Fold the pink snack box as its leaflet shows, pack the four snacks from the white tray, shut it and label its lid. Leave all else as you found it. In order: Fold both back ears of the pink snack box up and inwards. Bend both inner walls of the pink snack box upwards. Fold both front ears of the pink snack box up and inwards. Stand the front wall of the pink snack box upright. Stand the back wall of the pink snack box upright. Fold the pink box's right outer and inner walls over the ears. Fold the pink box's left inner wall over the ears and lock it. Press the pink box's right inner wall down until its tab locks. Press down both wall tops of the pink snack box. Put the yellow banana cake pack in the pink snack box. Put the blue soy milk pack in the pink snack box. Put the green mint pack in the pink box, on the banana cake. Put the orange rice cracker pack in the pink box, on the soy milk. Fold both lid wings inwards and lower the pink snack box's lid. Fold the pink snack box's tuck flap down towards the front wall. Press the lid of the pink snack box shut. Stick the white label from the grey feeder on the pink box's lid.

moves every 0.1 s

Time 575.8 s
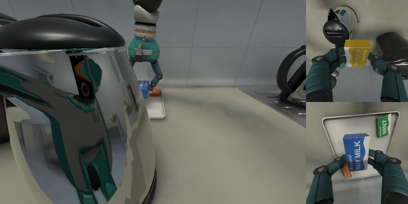C527 R489529345490598515401490502042t500470645i512530646m488530646e549457286 L462472281500595532400500500047t500532645i512468646m488468646e390411241 E500527

R529457496502500499500
R532460492502500498500
R533462488502500498500
R533463485502500499500
R533465482502500499500e536471484
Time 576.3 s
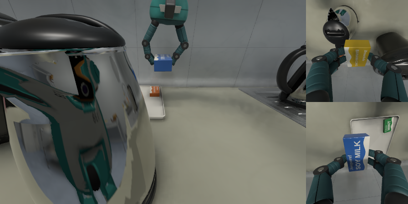C527 R506507340493598520400492502042t500470645i512530646m488530646e569440282 L462472281500595532400500500047t500532645i512468646m488468646e390411241 E500527

R533467478501500498500e535472481
R532468475501500498500e535475479
R531470472502500499500e535478477
R529472469502500499500e535480474
R528473466501500499500e533482472
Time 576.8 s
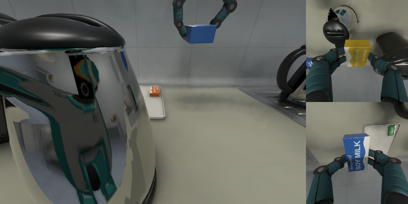C527 R524490326495597525400494501042t500470645i512529646m488530646e589426269 L462472281500595532400500500047t500532645i512468646m488468646e390411241 E500527

R527476463501500498500
R525477461502499498500
R522479459502499498500
R520481457501500499500
R518483454501500499500e524492467
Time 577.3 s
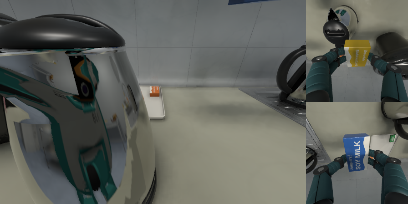C527 R537478304497596529400497500042t500470645i512529646m488530646e606420252 L462472281500595532400500500047t500532645i512468646m488468646e390411241 E500527

R515485453502500498500
R513487451
R511489454501500499500
R506494472
R501498491
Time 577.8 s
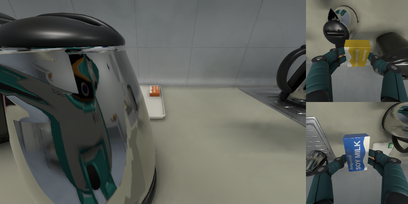C527 R545472281499594533400499500042t500470645i512529646m488530646e616419237 L462472281500595532400500500047t500532645i512468646m488468646e390411242 E500527

hold
hold
R500499500
hold
R500500500
